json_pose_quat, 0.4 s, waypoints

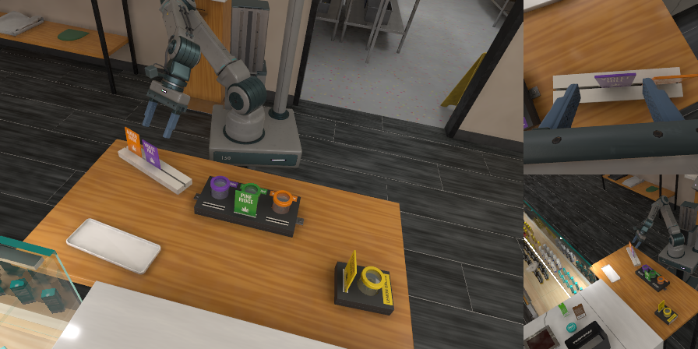R 335 -267 150, 45 -35 -82, -61 -79 0, 72. Camera 1151 -70 748, -72 11 -68, 5 99 10
{"arm": {"position": [0.335, -0.267, 0.150], "rotation": [0.096, 0.904, -0.305, 0.283], "gripper": 0.072}}

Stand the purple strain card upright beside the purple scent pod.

{"arm": {"position": [0.327, -0.276, 0.134], "rotation": [0.098, 0.903, -0.307, 0.283]}}
